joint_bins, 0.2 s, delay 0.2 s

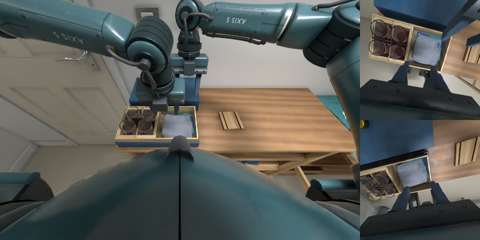R joints 101 16 -95 84 -68 94 67, 438 -26 184, -22 0 -98, 0 -100 0, 54. L joints 113 25 -100 124 -84 80 -81, 349 44 186, 21 0 -98, 0 -100 0, 54. Torso joints 377. Base. Head 0 54. Camera 102 0 475, 59 0 -81, 0 -100 0

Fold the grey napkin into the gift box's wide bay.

123 125 126 127 124 124 127 85 123 123 124 126 121 125 131 86 128 128 128 128 128 128
